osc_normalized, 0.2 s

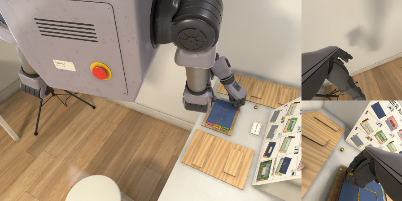R 425 -409 783, 1 1 -100, -32 -95 -1, 7, tips 15 34 124, 21 56 125, 5 57 125, -12 43 56, -28 40 51. L 487 386 893, 0 0 -100, -100 0 0, 96, tips 15 12 123, 26 -105 124, 5 -106 125, -16 -106 122, -40 -102 103. Base. Camera -405 -270 1619, 65 23 -73, 29 -96 -5

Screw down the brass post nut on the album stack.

[-0.002, -0.004, -0.001, -0.006, 0.004, -0.603, 1.00, 0.000, 0.000, 0.000, 0.000, 0.000, 0.000, 0.000, 0.000, 0.000, 0.000, 0.000, 0.000, 0.000, 0.000, 0.000, 0.000, 0.000, 0.000, 0.000, 0.000, 0.000, -1.00, 0.000, 0.000, 0.000, 0.000, 0.000, 0.000, 0.000, 0.000, 0.000, 0.000, 0.000, 0.000, 0.000, 0.000, 0.000, 0.000, 0.000, 0.000]
